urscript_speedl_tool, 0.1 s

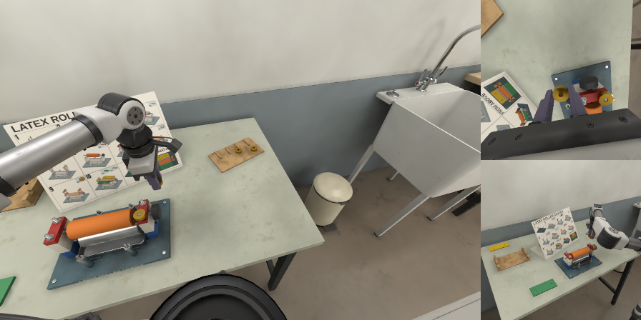R -238 428 343, -1 100 1, 23 1 -97, 28. Base. Head -15 45. Camera 581, 0 71 71, 100 0 0

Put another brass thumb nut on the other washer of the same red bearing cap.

speedl(in_tool([-0.130, 0.089, -0.057, -0.07, -0.02, -1.36]), a=5)
rq_move(218)
set_base([0.000, 0.000, 0.00])
set_head([0.00, 0.00])
